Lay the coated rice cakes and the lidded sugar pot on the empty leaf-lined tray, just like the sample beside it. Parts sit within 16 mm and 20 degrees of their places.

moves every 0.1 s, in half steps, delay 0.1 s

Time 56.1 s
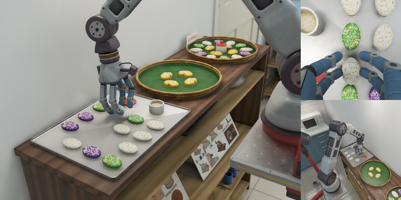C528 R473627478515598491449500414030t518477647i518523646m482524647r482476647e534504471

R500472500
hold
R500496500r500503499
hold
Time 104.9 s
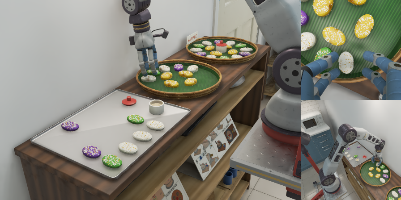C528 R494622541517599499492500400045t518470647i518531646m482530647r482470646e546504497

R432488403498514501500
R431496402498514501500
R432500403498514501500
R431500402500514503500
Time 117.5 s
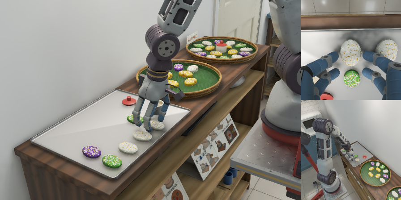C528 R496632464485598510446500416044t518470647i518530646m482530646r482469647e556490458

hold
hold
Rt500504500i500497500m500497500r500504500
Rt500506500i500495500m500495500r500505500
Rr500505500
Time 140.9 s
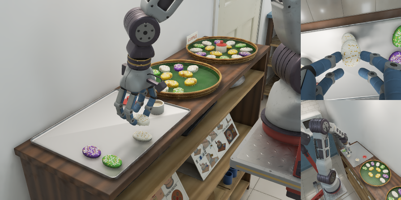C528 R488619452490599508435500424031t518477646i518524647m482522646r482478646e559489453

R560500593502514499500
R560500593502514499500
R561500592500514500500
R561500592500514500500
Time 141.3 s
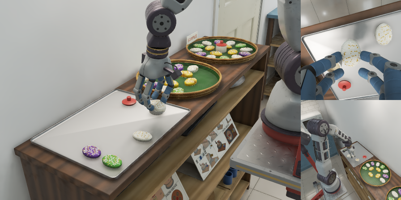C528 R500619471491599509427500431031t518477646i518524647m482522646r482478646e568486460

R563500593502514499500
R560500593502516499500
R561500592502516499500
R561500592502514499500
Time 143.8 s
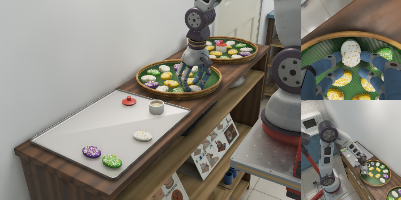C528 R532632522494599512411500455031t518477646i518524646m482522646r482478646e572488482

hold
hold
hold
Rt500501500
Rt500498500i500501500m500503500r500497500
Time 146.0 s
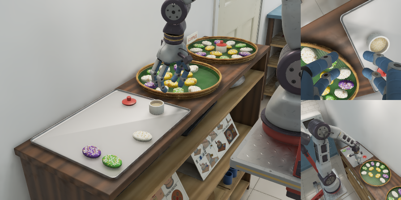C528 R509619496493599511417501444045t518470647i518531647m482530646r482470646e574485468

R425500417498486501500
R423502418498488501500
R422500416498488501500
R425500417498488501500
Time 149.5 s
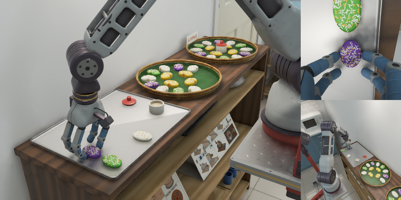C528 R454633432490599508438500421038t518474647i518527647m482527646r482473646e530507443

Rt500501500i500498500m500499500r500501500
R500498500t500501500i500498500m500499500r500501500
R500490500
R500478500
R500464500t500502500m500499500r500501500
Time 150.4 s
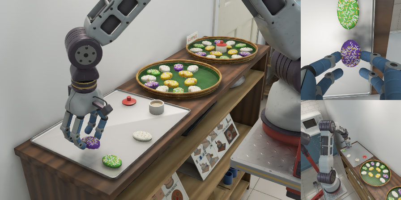C528 R454624432489599508438500421032t518476647i518524646m482524646r482477646e534504444

Rm500499500r500501500
hold
hold
R511492511
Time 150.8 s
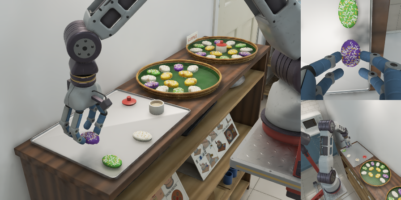C528 R454622432490599508438500421031t518477646i518524646m482523646r482478646e535503445

R527486527
R545484548
R556488563500498500500
R569492575
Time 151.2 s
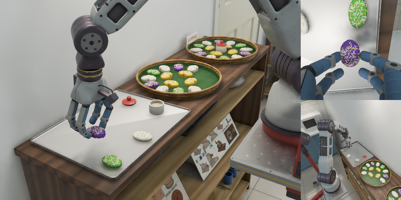C528 R459620438490599508438500421031t518477646i518524646m482523646r482478646e539500447

R577496582500498500500
R579500585502498499500
R579500585502498499500
R579500585502498499500
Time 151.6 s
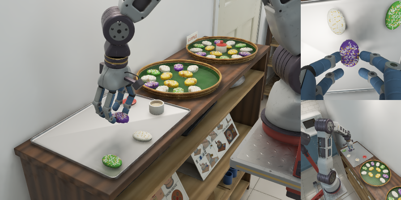C528 R474619454489599508439500420031t518477646i518524646m482523646r482478646e551493455

R579500585500498500500
R579500585
R579500585502498499500
R579500585502498499500
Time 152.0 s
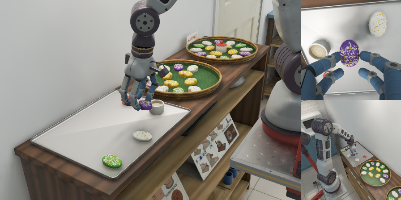C528 R489619472489599507441499420031t518477646i518524646m482522646r482478646e562488461

R579500585
R579500585502498499500
R579500585
R579500585502498499500
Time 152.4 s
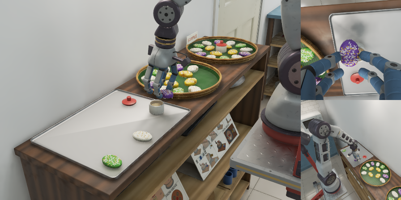C528 R505619490489599507442499419031t518477646i518524646m482522646r482478646e572485466

R579500585502498499500
R579500585
R579500585502498499500
R579504585
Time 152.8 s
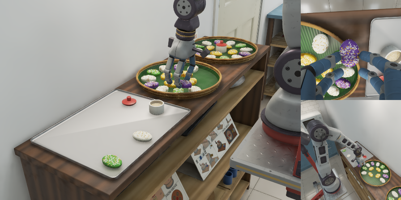C528 R521619507489599507443500418031t518477646i518524646m482522646r482478646e580484470

R576510585502498499500
R570518577500498497500
R558528564
R539534543502498499500
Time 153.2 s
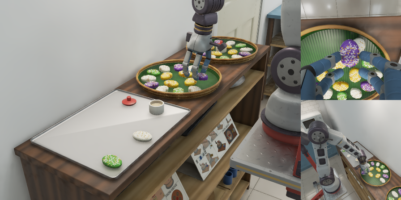C528 R536620524489599507444499417031t518477646i518524646m482522646r482478646e583484475

R521534524
R507522509
R501510504
hold
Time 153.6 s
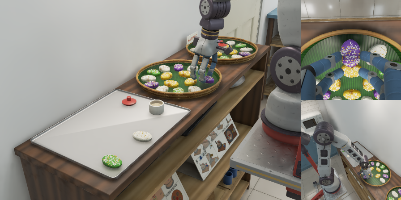C528 R542627531489599507445500416031t518477646i518524646m482522646r482478646e580486483

R500500500
hold
R500502500
R499508498
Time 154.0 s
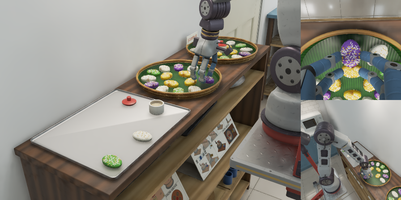C528 R542627531489599507445500416031t518477646i518524646m482522646r482478646e580486483

R499516498
R500520497
R500520500
R500516500
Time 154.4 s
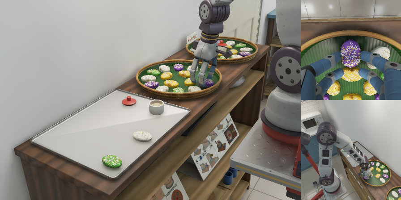C528 R542630530489599507445500416031t518477646i518524646m482522646r482478646e578487485

R500512500
hold
hold
hold
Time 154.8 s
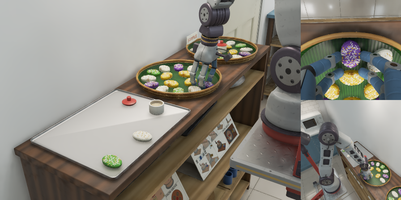C528 R542632530489599507445500416031t518477646i518524646m482522646r482478646e577488487

Rt500501500i500498500
Rt500501500i500499500m500501500r500499500
Rt500497500i500502500m500503500r500497500
Rt500495500i500504500m500506500r500494500
Rt500495500i500504500
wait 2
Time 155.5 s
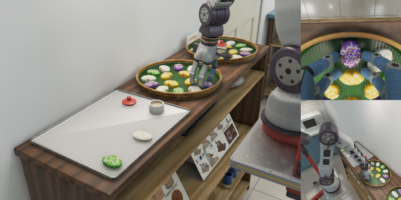C528 R542632530489599507445500416039t518472647i518527647m482527646r482473646e577488487

hold
R500482500i500501500m500501500r500499500
R498462497t500498500i500502500m500502500r500498500
R486446478500498500500
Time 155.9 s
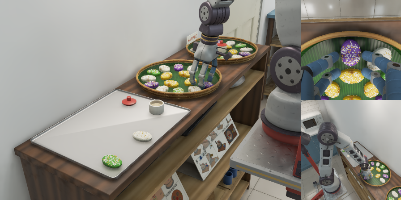C528 R542630530489599507445500417042t518471647i518529647m482529646r482471646e578488486

R468444456
R451454431500496500500
R439472416498494501500
R435488406498492501500
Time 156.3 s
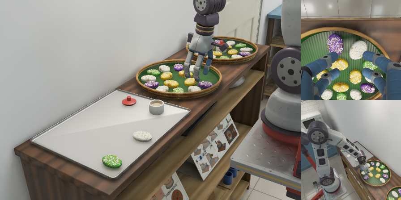C528 R535620520489599508447501415045t518469647i518530647m482530646r482470646e583484474

R435494406500494503500
R433498408500494503500
R432500406500494503500
R432502406498494501500
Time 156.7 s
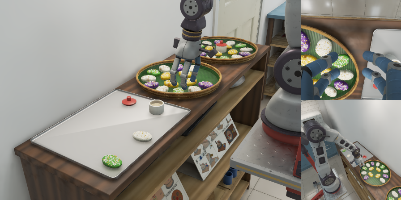C528 R522618501488599507450501413045t518469647i518530647m482530646r482470646e583483467

R433502405498494501500
R432502406498494501500
R432500406500494503500
R432500406500492503500
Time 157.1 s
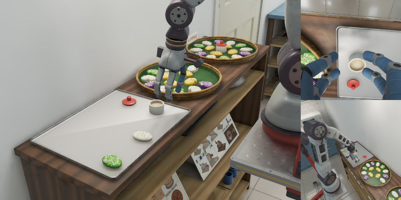C528 R509618482487599507454501411045t518469647i518530647m482530646r482470646e577484463

R433502405498492501500
R432506406498494501500
R434512409498494501500
R442520419498494501500
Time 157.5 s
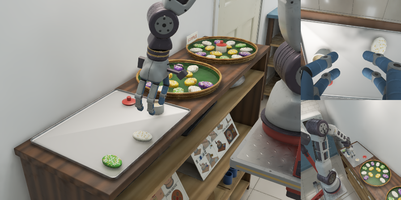C528 R495619462486599507458501409045t518469647i518530647m482530646r482470646e568486459

R453530433498494501500
R468536456
R482536476
R493524491498498501500
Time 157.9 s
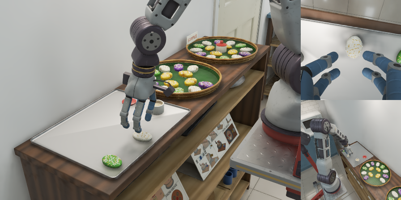C528 R487625450486599507461501408045t518469647i518530647m482530646r482470646e557490454

hold
hold
hold
R500508500500508500500
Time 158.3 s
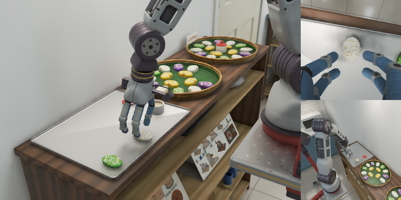C528 R486627449485599506462500408045t518469647i518530647m482530646r482470646e554491453

R500516500500514500500
R500522500500512500500
R500520500
R500516500
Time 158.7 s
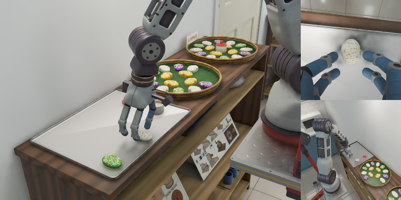C528 R487631449486599507455500411045t518469647i518530647m482530646r482470646e552492452

R500512500
hold
hold
hold
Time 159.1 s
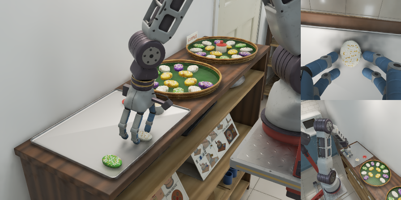C528 R487633449486599507455500411045t518469647i518530647m482530646r482470646e550493452

hold
Rt500503500i500497500m500497500r500503500
Rt500505500i500495500m500496500r500504500
Rt500505500i500495500m500496500r500504500
Rt500505500i500495500m500496500r500504500
Rt500501500i500498500m500499500r500501500
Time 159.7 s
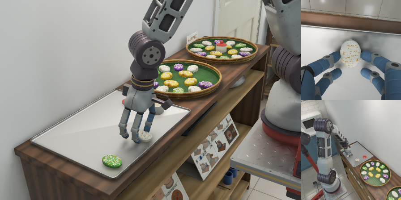C528 R487633449486599507455500411036t518474647i518526647m482527646r482474646e550493452

Rt500501500i500498500m500499500r500501500
R500494500t500501500m500499500r500501500
R500484500
R500470500i500498499
R500460500t500502499m500499500r500501500
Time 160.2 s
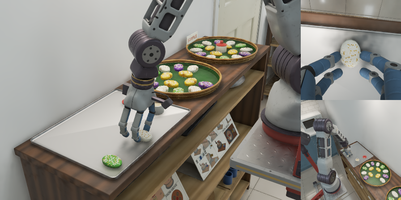C528 R486631449486599507455500411034t518475647i518525647m482525646r482475646e551493452

R500456500
R500460500i500498500
R500472500t500501500
hold
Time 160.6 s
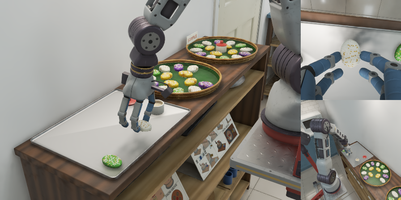C528 R486623449486599507455500410032t518476646i518524646m482524646r482476646e558490453

hold
R500500500
hold
hold
R509492515500498500500
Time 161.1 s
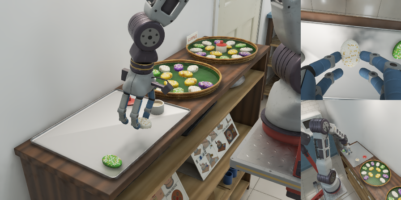C528 R486621449486599507455500411032t518476646i518524647m482524646r482476646e559489453

R522486531500494500500
R539484556500490500500
R549490573500490500500
R560494590500490500500
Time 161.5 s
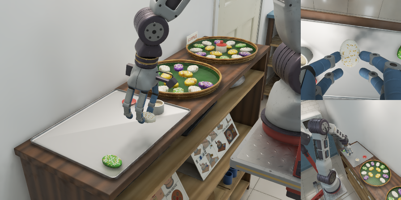C528 R490619455485599506459500409032t518476646i518524647m482524646r482476646e564487456

R562498596502488499500
R566500601502488499500
R568500600502488499500
R568500600503488500500
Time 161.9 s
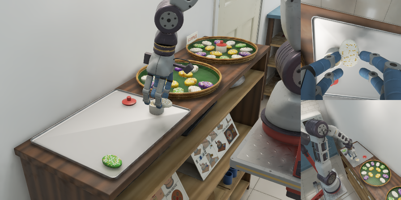C528 R502619474485599505466500406032t518476646i518524647m482524646r482476646e573485462

R565500599503488500500
R566500601502488499500
R566500601502490499500
R566500601502490499500
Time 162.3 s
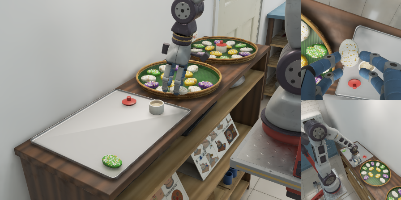C528 R515618495484599504474499403032t518476646i518524647m482524646r482476646e580484466

R566502601502488499500
R566502601502488499500
R566502601502488499500
R566504601502488499500
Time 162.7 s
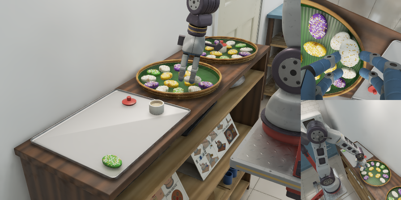C528 R529619515484599502482499402032t518476646i518524647m482524646r482476646e583484472

R565508599502488499500
R559518588502490499500
R549528576500490497500
R532534551502492499500
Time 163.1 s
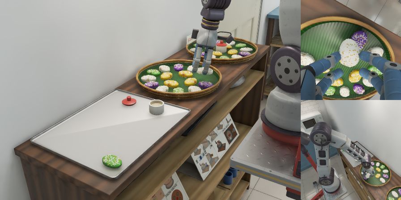C528 R541620535483599501490499401032t518476646i518524647m482524646r482476646e583486482

R518534529502494499500
R507522509
R501510504
hold
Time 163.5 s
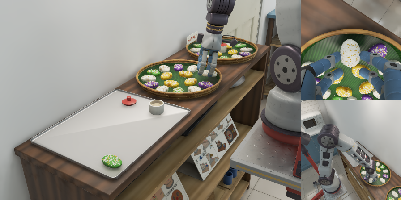C528 R546627543484599500494499400032t518476646i518524647m482524646r482476646e581489491

hold
hold
hold
R500508497
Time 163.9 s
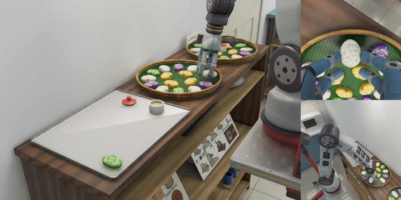C528 R546627543484599501494500400032t518476646i518524647m482524646r482476646e581489491

R500518497
R499522498
R500518500
R500514500
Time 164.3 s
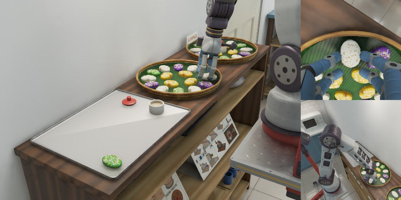C528 R546630542484599501494500400032t518476646i518524647m482524646r482476646e580490494

R500512500
hold
hold
hold
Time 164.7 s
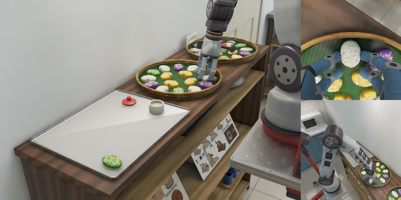C528 R546632542484599501494500400032t518476646i518524647m482524646r482476646e579490496

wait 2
Rt500499500i500501500m500502500r500498500
Rt500496500i500504500m500504500r500496500
Rt500496500i500505500m500505500r500495500
Rt500497500
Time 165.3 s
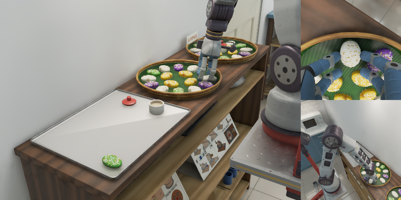C528 R546632542484599501494500400037t518473647i518526647m482526646r482474646e579490495

hold
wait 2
R500482500t500498500i500502500m500502500r500498500
R498462494
R487446477500504497500
